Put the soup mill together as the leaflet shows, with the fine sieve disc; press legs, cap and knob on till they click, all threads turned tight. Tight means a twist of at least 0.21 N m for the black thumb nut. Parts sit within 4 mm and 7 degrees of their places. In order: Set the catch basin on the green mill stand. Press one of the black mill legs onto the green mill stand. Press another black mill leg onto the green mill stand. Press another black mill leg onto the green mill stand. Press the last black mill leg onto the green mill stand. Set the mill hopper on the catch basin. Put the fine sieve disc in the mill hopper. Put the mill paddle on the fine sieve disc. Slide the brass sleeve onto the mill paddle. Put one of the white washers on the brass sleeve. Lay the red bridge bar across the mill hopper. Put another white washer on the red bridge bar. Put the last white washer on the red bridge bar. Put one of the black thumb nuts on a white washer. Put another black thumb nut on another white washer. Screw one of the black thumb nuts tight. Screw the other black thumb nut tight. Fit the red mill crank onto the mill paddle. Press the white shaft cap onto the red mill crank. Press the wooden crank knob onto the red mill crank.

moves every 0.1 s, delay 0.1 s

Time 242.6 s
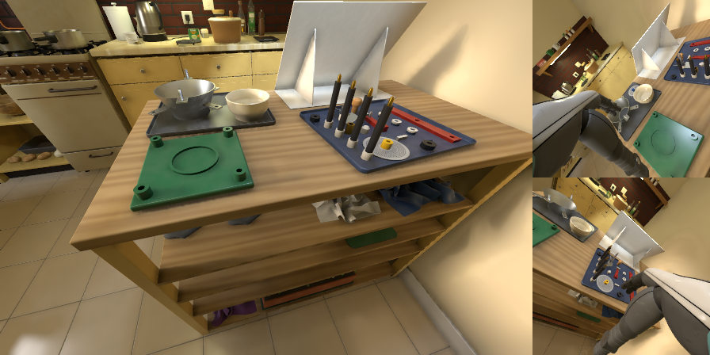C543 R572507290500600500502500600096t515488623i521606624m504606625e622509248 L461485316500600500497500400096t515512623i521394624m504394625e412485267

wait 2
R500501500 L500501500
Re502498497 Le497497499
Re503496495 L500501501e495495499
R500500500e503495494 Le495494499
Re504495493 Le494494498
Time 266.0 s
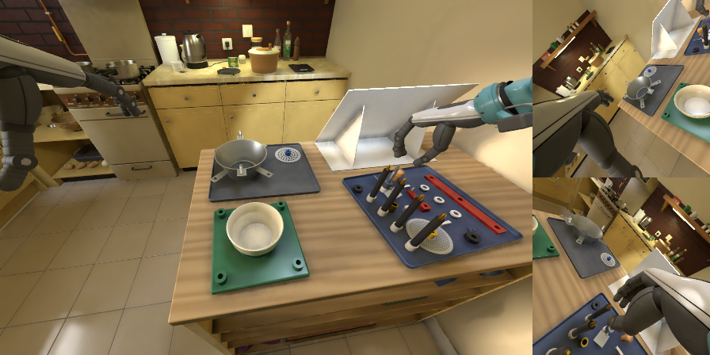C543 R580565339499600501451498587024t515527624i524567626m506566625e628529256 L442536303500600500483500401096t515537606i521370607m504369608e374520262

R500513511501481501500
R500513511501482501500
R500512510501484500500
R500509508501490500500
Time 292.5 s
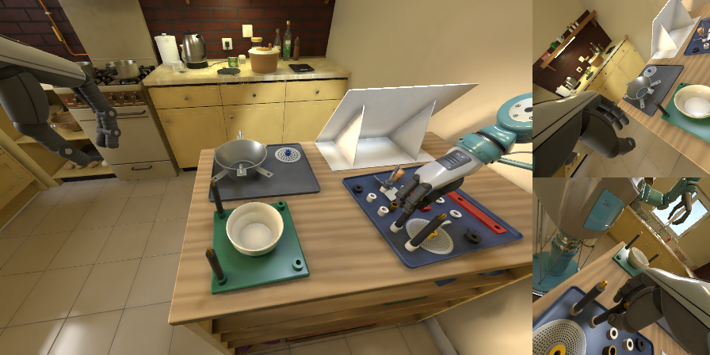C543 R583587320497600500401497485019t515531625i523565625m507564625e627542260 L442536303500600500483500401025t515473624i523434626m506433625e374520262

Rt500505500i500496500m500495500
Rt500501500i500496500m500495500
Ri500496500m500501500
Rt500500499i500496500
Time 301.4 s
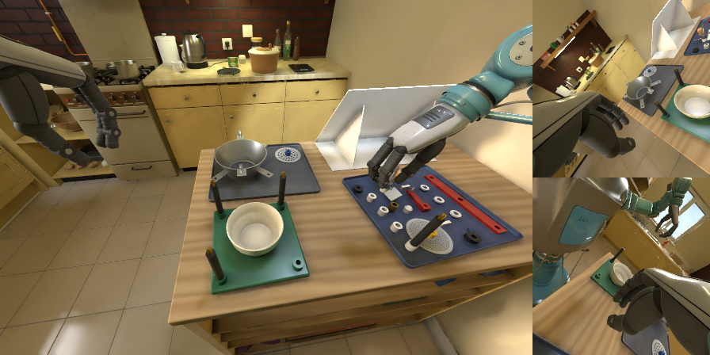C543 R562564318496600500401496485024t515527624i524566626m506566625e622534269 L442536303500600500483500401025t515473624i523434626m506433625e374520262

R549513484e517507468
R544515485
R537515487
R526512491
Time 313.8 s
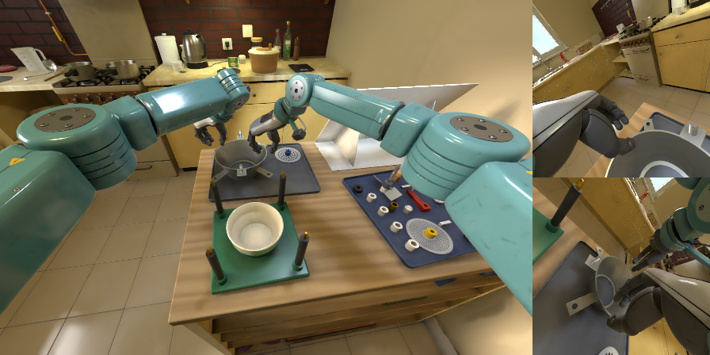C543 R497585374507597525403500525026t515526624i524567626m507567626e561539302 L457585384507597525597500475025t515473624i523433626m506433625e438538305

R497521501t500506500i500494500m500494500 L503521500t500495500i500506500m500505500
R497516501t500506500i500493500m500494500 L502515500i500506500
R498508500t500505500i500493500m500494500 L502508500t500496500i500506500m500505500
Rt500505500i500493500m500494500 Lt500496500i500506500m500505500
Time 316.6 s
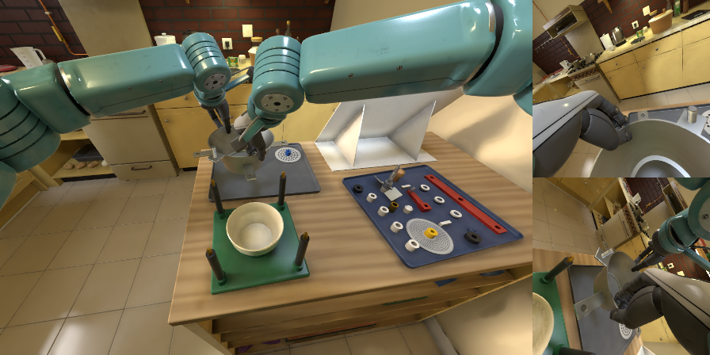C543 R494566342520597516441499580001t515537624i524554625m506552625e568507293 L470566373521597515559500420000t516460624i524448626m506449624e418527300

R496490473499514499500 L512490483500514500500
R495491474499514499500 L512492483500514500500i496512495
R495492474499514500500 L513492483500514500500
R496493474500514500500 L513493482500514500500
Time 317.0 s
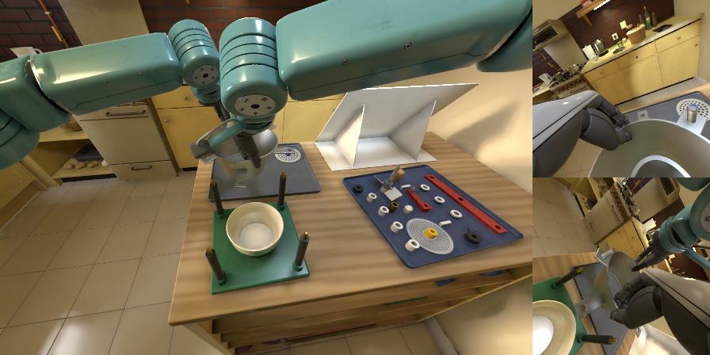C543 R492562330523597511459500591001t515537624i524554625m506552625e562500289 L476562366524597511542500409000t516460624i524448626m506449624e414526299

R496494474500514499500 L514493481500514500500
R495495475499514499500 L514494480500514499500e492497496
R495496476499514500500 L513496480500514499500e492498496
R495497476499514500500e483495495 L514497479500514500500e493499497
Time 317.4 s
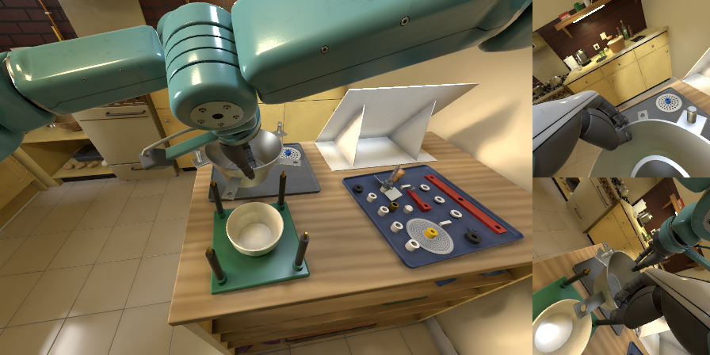C543 R490560319525597506478500598001t515537624i524554625m506552625e556495285 L482560358526596506522500402000t515460624i523448626m506449624e411525297

R495498476499514500500e484502500 L514498478500514500500e495500498
R495500476499514500500e484507503 L515499478501514500500e495500498
R495500477500514499500e484508503 L515500478500514500500
R495502477500514499500t500519492 L514501477500514500500
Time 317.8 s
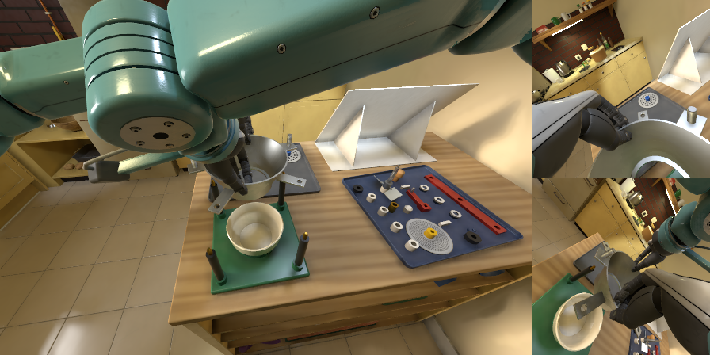C543 R488560309526597501499500600001t515537624i524554625m506552625e549495285 L488560348526597500501500400000t515460624i523448626m506449624e408525296

R496503478499513500500 L513502477500514500500
R497504477499511500500 L512504476500511500500
R500505477499508500500 L511505475500508500500m500503499
R502506478499504500500 L508506477500505500500
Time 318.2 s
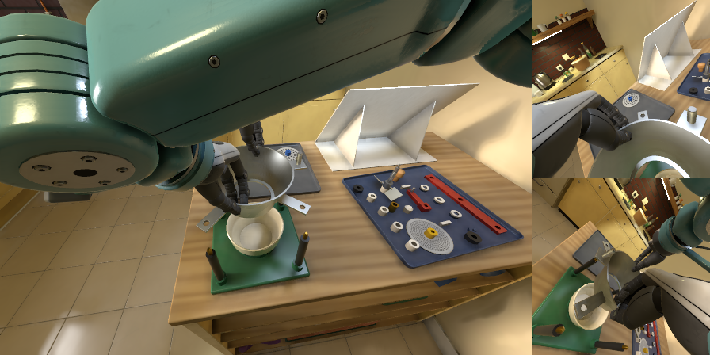C543 R487561299526596496517499599001t515537624i524554625m506552625e541496284 L494561338525597496483500401000t515460624i523448626m506449624e407526296

R503506481 L505506481
R502505488 L503504488
R501503494 L501502494
R500501497
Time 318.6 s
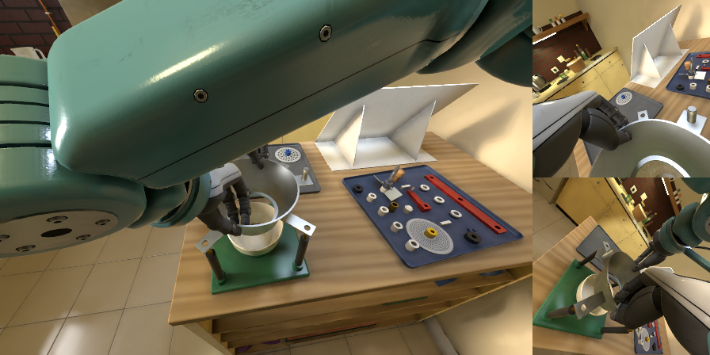C543 R488563292526597496519499598001t515537624i524554625m506552624e540496283 L496563331525597495480500402000t515460624i523448626m507449624e407527296

L500500499
hold
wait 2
R500504502500501501500 L501503502
R500508503 L501506503
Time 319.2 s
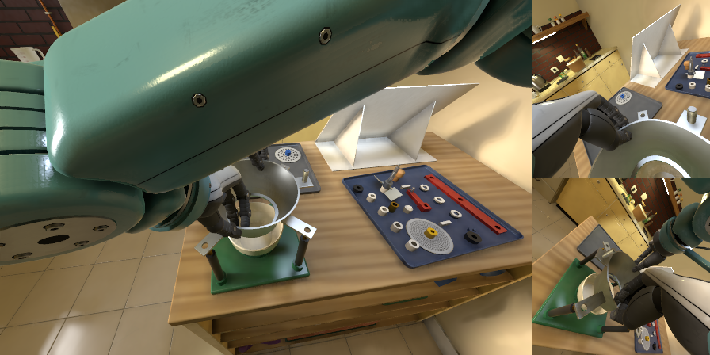C543 R488564292526596495519500598001t515537624i524554625m506552624e539496283 L496564330525597495480500402000t515460624i523448626m507449624e407527296

R501509502499501500500 L501507502501501499500
R500508500 L500507501e498501499
R500508499 L499508500
R500509500e499508506 L500507500500500500500
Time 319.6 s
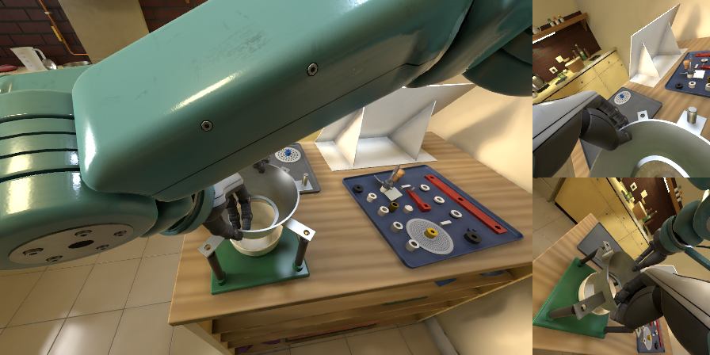C543 R488567293526597495520500598001t515537624i524554625m506552625e539498284 L496567331526596495480500402000t515460624i523448626m507449624e406528296

R500508500e499512508 L500508500
R500507500e500510507 L500507500
Re500507505 L500503500
Lt500484494
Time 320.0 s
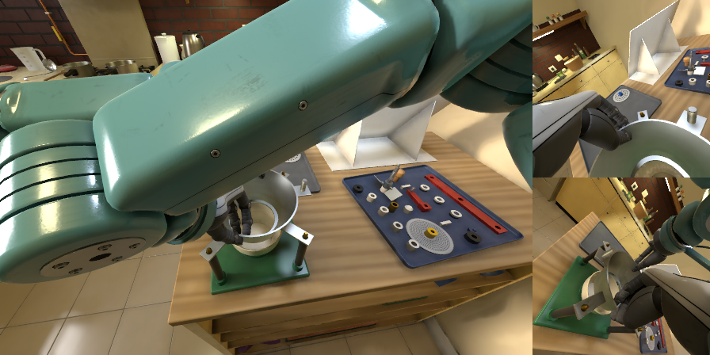C543 R488571293526597495520500598001t515537624i524554625m506552624e538501286 L496570331526597495480500402000t515460624i523448626m507449624e406530296

hold
hold
R500501500500500500500t500515495i499493498m500496498 L500500500t500488495i498509496m499502499
Rt500505498i500498499m500498499 Lt500496499i500503499m500501500
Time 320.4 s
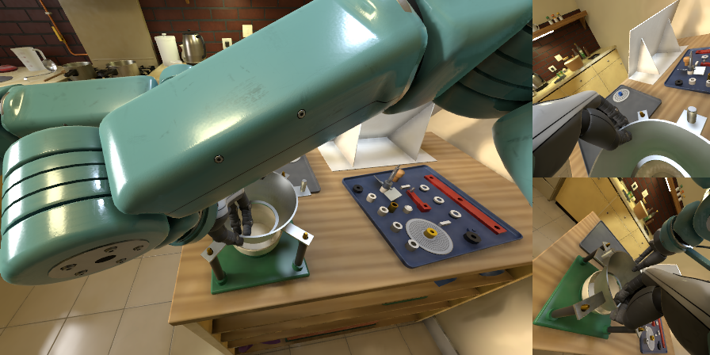C543 R488571293526596495520500598001t515537624i524554625m506552624e538502287 L496571331526596495480500402000t515460624i523448626m507449624e406530296

Rt500499500i500501500m500501500 Lt500501500i500499500m500499500
Rt500499500m500502500 Lt500501500i500499500
Rt500498500i499502500m500503500 Lt500502500i499498500m500498500
Rt500498500i500502500 Lt500502500i500498500m500497500
Rt500495500i500508500m500507501 Lt500506500i500493500m500492500
Rt500491500i500513499m500512501 Lt500511500i500488500m500487500
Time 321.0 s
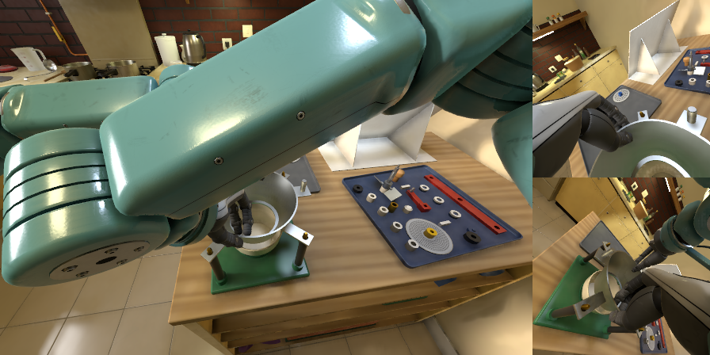C543 R488572293526596495520500598007t515534624i524556626m506555624e538502287 L496571331526596495480500402002t515463624i523445626m506447625e406530296

Rt500494500i500510500 Lm500489500
Ri500505500 Lt500505500i501493499
Rt500499500m501502500
Li501499500m500499501
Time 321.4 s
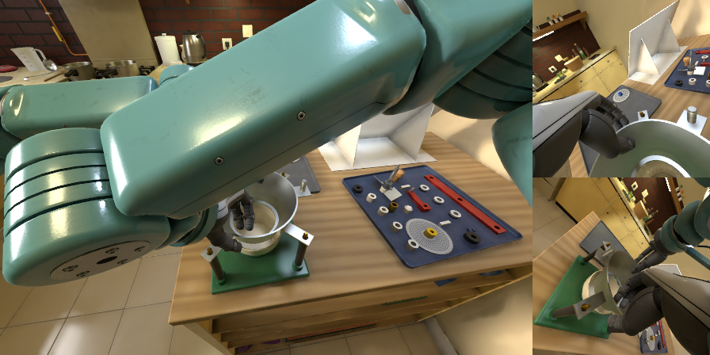C543 R488572293526596495520500598025t515527624i524568625m506566625e538502287 L496571331526596495480500402024t515473624i523434625m506434625e406530296

R500498500 L500498500t500502500i500497500m500497500
R500488500 L500487500t500505500i500495500m500494500
R503478500500501501500t500498500i500502500m500502500 L497475499m500495500
R519476503501505502500 L483470491500499503500
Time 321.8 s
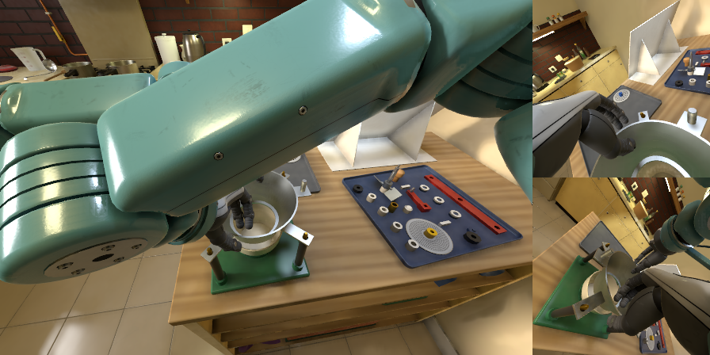C543 R488570293526596495520500598026t515527624i524568625m507567625e539502286 L496569331526596495480500402030t515475624i524430625m506431625e406529296

R536480506501510502500i500501500m500502500 L467470483501499506500
R547487509501513503500e544485496 L458473479501499507500
R552493509501515503500e547483491 L455475477501499507500
R554498509501515503500e548489492 L454477476501499507500
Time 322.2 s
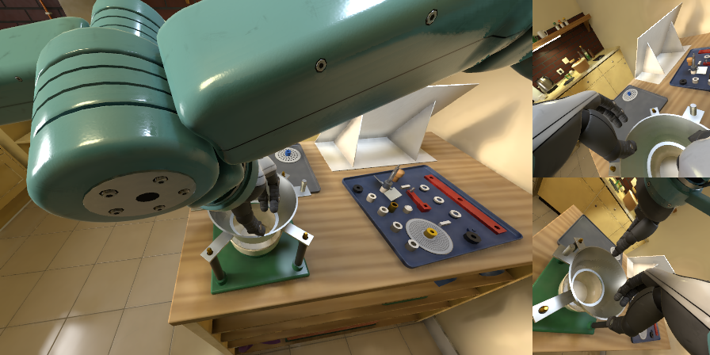C543 R501561295521597493532499595029t515525624i524569625m507569625e552496286 L484556326520598497481500402035t515478624i524428625m506428625e398523290

R553501509501515503500e548496493 L454478476501499507500
R553504510502515503500e545494487 L454479477501499507500
R553507510502514502500e544496485 L453479477500499508500
R553509509502514502500e544504488 L453478476500499508500
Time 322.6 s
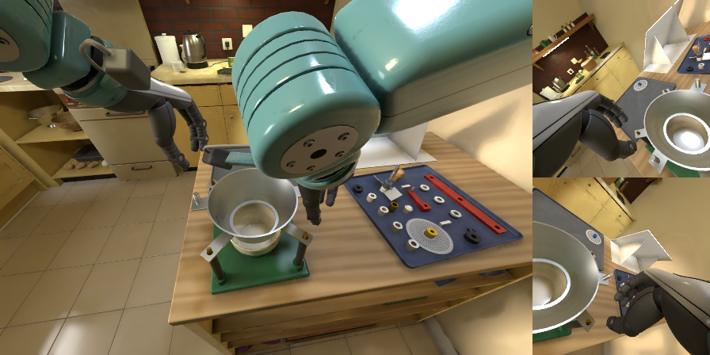C543 R524561299514599491552500585030t515525624i524569625m507569625e573492281 L465547315510599499482501402035t515478624i524428625m506428625e386519278

R552511508502515502500e544511490 L454480477500499507500
R552513509503515502500e543514489 L459483480500499505500
R551515509503514502500e541517487 L466486483
R551517508503514502500 L480491490500500501500
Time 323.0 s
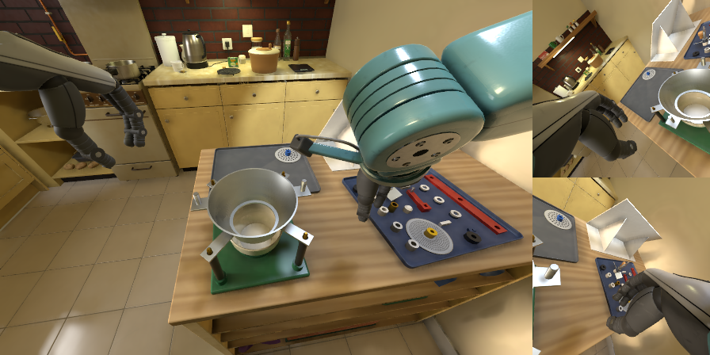C543 R546566303508599492570500572030t515525624i524569625m507569625e592496276 L445538306501600500484500401035t515478624i524428625m506428625e376520264

R550519508503515501500 L493497497
R550521509503515501500
R548522509503514501500
R547523508503514501500
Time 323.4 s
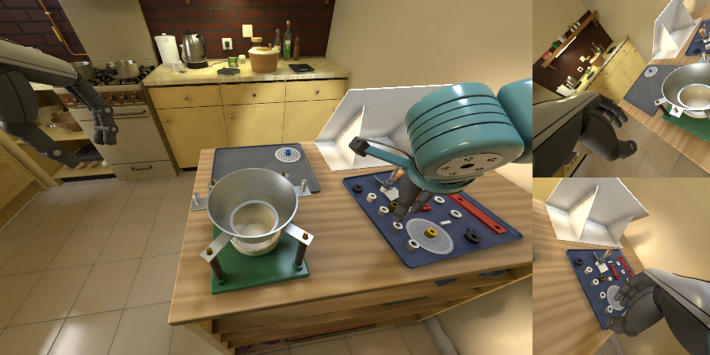C543 R567574307504600495583500555030t515525624i524569625m507569625e609506270 L440536303501600500484500401035t515478624i524428625m506428625e373521260

R547525508503514501500
R546527507503513501500 L500500500
R544528507503511501500
R538526506502506500500e517527484
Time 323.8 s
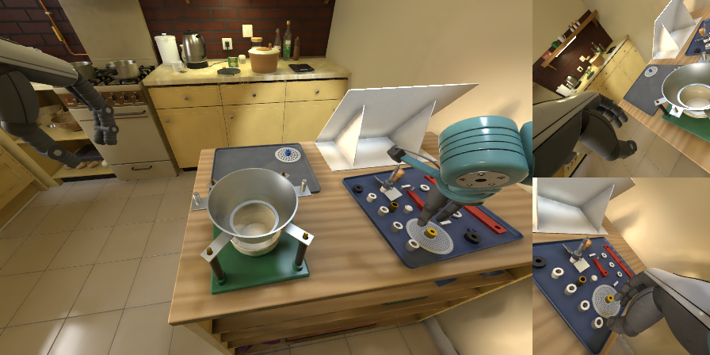C543 R587585311500600498593500537030t515525624i524569625m507569625e621518262 L440536303501600500484500401035t515478624i524428625m506428625e373521260

R530522505e514526486
R518514503e509519491
R508506502
R503501501
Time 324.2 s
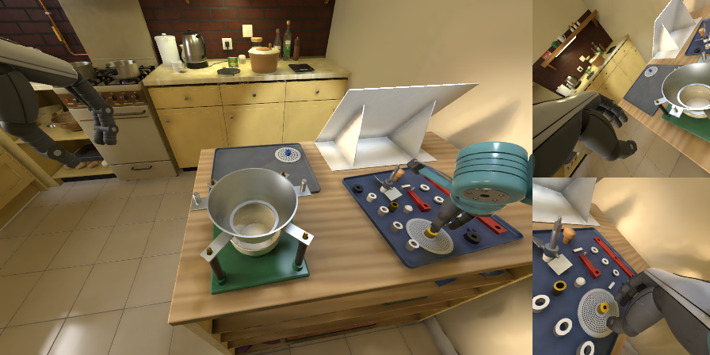C543 R600594313500600500595500532030t515525624i524569625m507569625e627528256 L440536303501600500484500401035t515478624i524428625m506428625e373521260

hold
hold
hold
R499500500
hold
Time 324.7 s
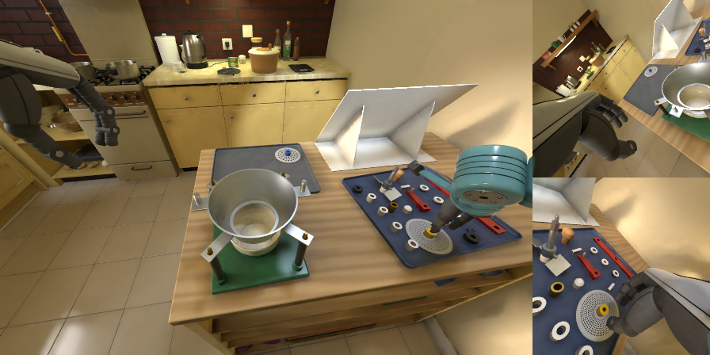C543 R601595313500600500595500532030t515525624i524569625m507569625e628529256 L440536303501600500484500401035t515478624i524428625m506428625e373521260

hold
hold
R502511504e501508503
R504522508t500503500i500497500m500497500e499511507
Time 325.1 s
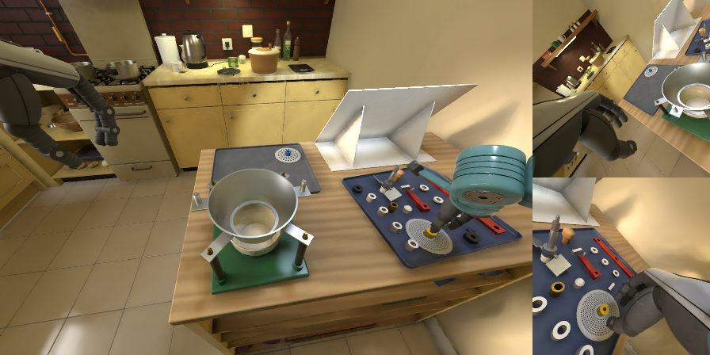C543 R601595314500600500595500532030t515525624i524569625m507569625e628529256 L440536303501600500484500401035t515478624i524428625m506428625e373521260

R504527507t500505500i500495500m500495500e498511507
R502524503i500495500m500495500e499511505
R500515500t500504500i500495500m500495500
Rt500504500i500495500m500495500
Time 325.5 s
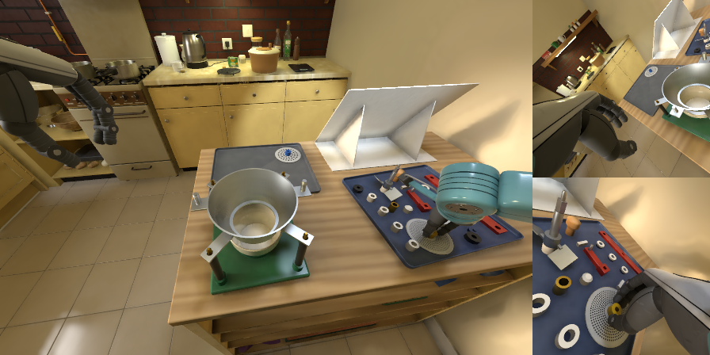C543 R602606316500600500595500532020t515529624i524564625m507564625e627534259 L440536303501600500484500401035t515478624i524428625m506428625e373521260

Ri500495500m500495500
Rt500499500i500500499m500498500
Rt501505499i499497499m499498499
Rt501512496i499495498m499496497
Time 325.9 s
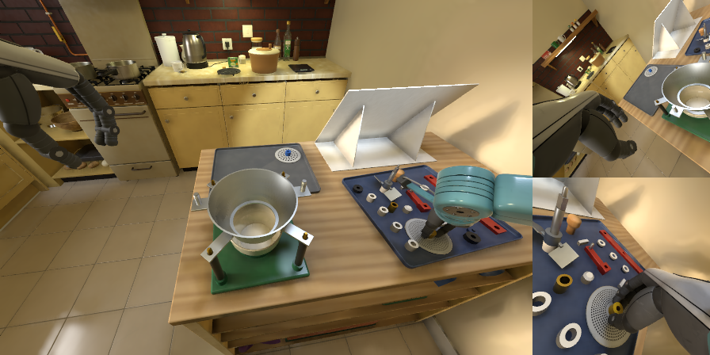C543 R602606316500600500595500532017t515529625i524562625m507561626e627534259 L440536303501600500484500401035t515478624i524428625m506428625e373521260

R499499500m500496498
R497490500500499500500
R493479500500498500500i499494499
R482469500500495500500
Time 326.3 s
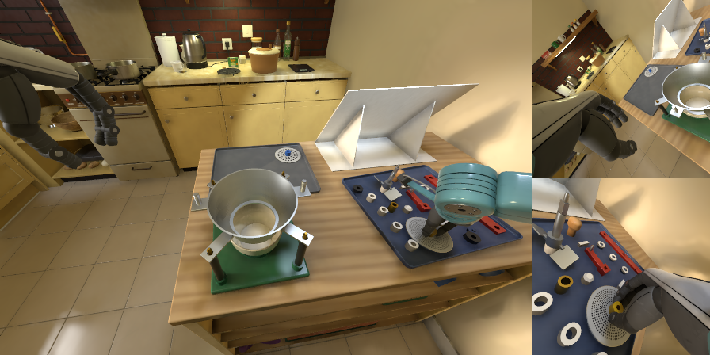C543 R601603316500600500594500533014t515532624i524562625m507560625e627534259 L440536303501600500484500401035t515478624i524428625m506428625e373521260

R471463500500493500500t501510497i499493498m499495498
R463462499500492500500t501512497i499492497m499494498
R460464499500492500500t501513496i498491497e486478517
R459466499500492500500t502514496e482475519
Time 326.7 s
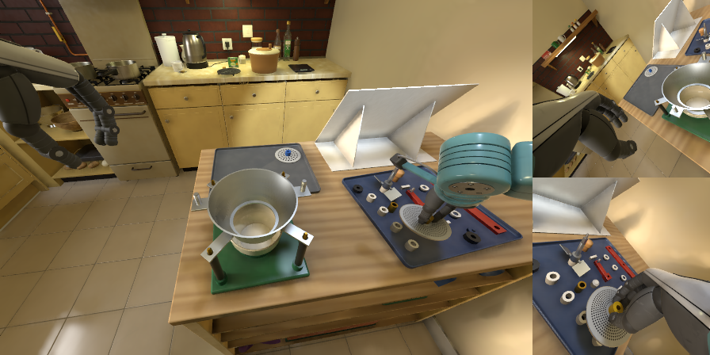C543 R588588315500600500590500543014t515532624i524561625m506560625e625528262 L440536303501600500484500401035t515478624i524428625m506428625e373521260

R458467499500492500500t502515496e478474520
R457468498500492501500e474470518
R457469498499492501500e472466515
R456470499499492500500e467463513
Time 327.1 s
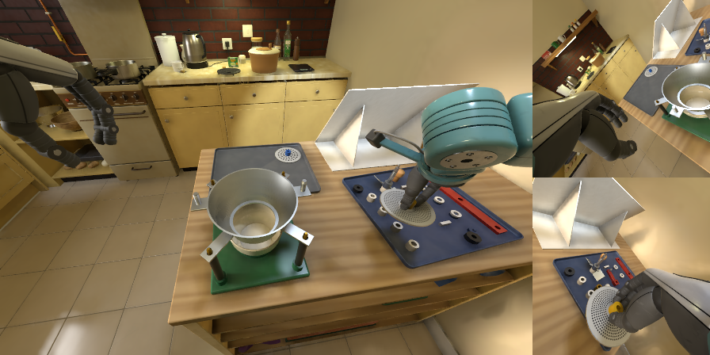C543 R570574314500600501585500553013t515532624i523561626m506560625e616516270 L440536303501600500484500401035t515478624i524428625m506428625e373521260

R456471499500493500500e465464510
R455472499500493500500e465470510
R454473498500492500500e466477510
R453476498500492501500e465481510
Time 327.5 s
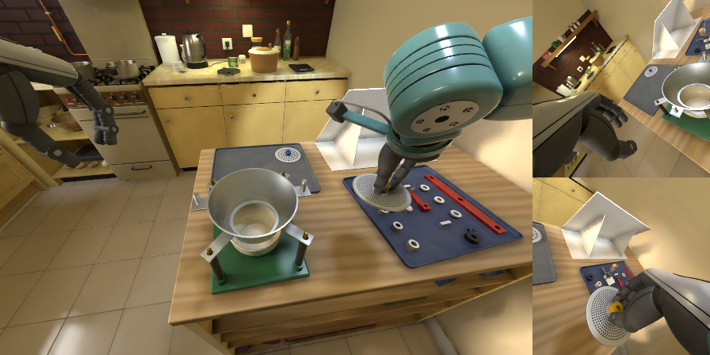C543 R551562314501600500578499562013t515532624i523561626m506560625e601502275 L440536303501600500484500401035t515478624i524428625m506428625e373521260

R452477499500492501500e464483509
R452478499500492500500e462485508
R451481498500492500500e461488507
R449486498500492501500e459491507
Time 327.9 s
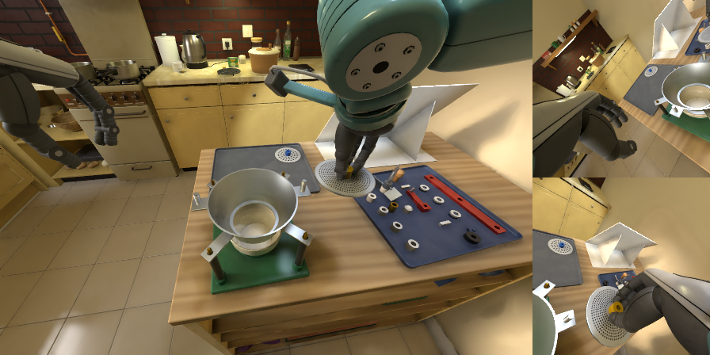C543 R531552313501600500570499571013t515532624i523561626m506560625e585494279 L440536303500600500484500401035t515478624i524428625m506428625e373521260

R448490498500492501500e458493506
R449498498500492500500
R450507499500492500500
R455522499500492501500
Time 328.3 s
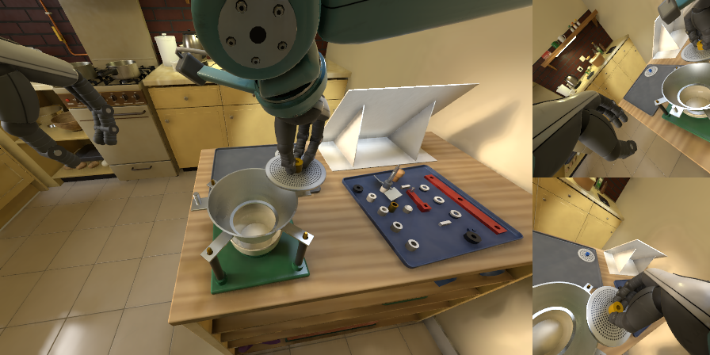C543 R509549312501600500562499579013t515532624i523561626m506560625e566491282 L440536303500600500484500401035t515478624i524428625m506428625e373521260

R463533499500492501500
R474543499500494500500t501514495m500494497e476523516
R483547499500496500500e483536523
R491544499e492542525
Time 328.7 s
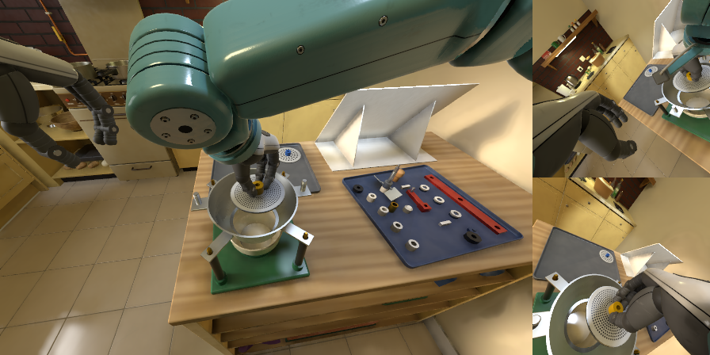C543 R494564311501600500554500584013t515532624i523561626m506560625e552498287 L440536303501600500484500401035t515478624i524428625m506428625e373521260

R496536500501499501500e498540521
R499522500e500528513
R500510500e502516507
R500503500e500510504
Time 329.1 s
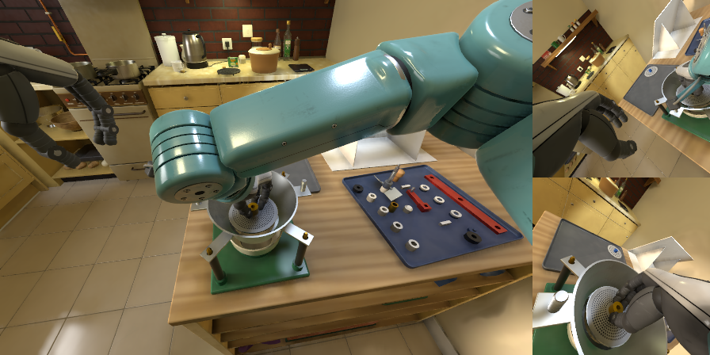C543 R492577311500600501552499585013t515532624i523561626m506560625e549514296 L440536303501600500484500401035t515478624i524428625m506428625e373521260

Re500508503
hold
hold
hold
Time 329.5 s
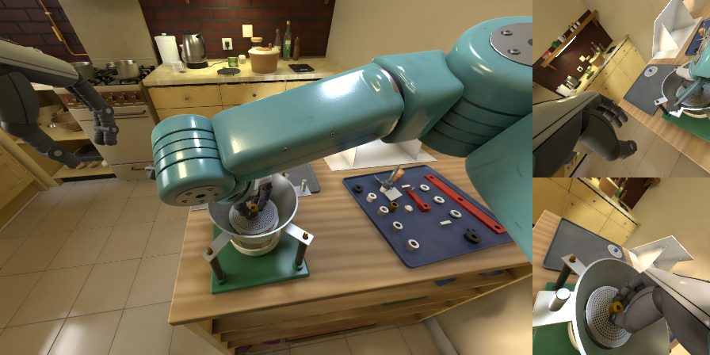C543 R492578311500600501552499585013t515532624i523561626m506560625e550517297 L440536303501600500484500401035t515478624i524428625m506428625e373521260

hold
R501502499502500501500
R502505499504499501500
R501506499
R500506500502500500500
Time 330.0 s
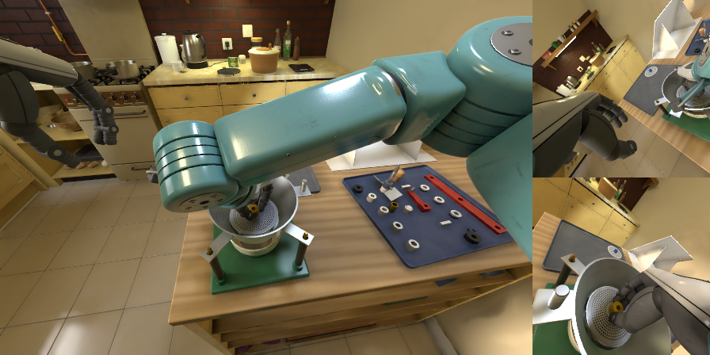C543 R493579311499600504552497585013t515532624i523561626m506560625e550517297 L440536303501600500484500401035t515478624i524428625m506428625e373521260

R500506500
R500506500
R500505500
R500503500
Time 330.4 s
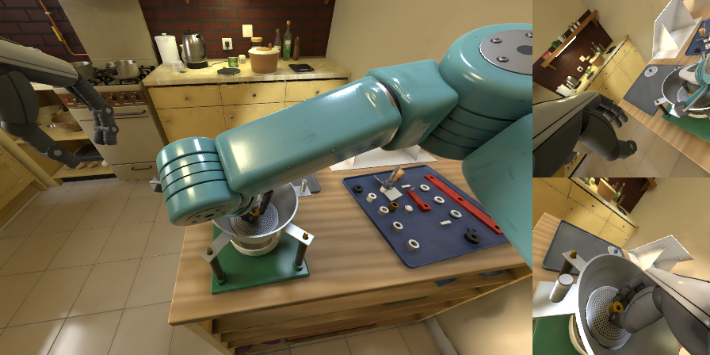C543 R493581311499600505552496585013t515532624i523561626m506560625e550518297 L440536303501600500484500401035t515478624i524428625m506428625e373521260

Rt500514496m500495498
hold
hold
R500501500t500507498i500495499m500497499
